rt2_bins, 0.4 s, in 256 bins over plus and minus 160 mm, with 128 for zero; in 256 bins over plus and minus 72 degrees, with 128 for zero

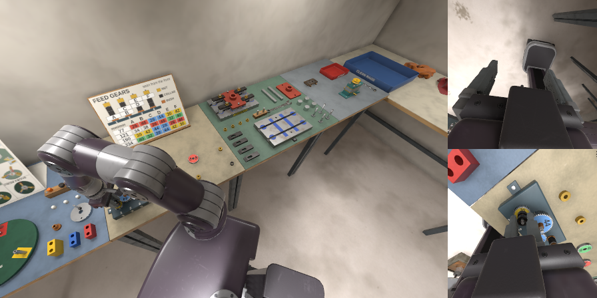R 487 -170 76, 0 0 -100, 41 -91 0, 20. L 357 284 237, 0 0 -100, 0 -100 0, 94. Base. Head -72 54. Camera -35 -69 826, 17 -55 -81, -95 -30 0

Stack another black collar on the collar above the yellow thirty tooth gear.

0 128 128 123 128 128 128 255 128 128 128 128 128 128 0 128 128 128 128 128
